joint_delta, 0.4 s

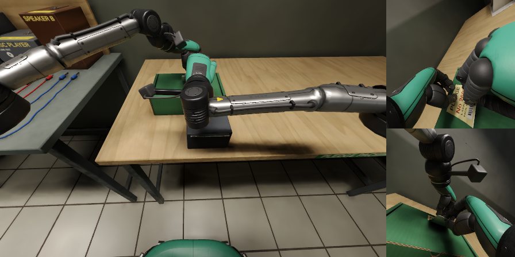R joints 112 27 -99 115 3 -91 105, 638 0 128, 76 3 -65, 65 -15 74, 0, tips 15 40 123, 25 49 125, 7 52 124, -10 44 56, -22 42 51. L joints 112 26 -84 71 93 -47 -5, 720 -4 100, 16 -17 -97, -65 73 -24, 10, tips 15 -34 124, 21 -59 126, 4 -60 125, -13 -60 122, -28 -62 109. Torso joints 97. Base. Head 0 30. Camera 236 0 335, 65 0 -76, 0 -100 0

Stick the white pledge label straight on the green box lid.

R500500500499500502500500t503515494i496490495m499491495r500499500l501499501 L492500499500496506499500t500500500i500500500m500500500l500500500 B500500500
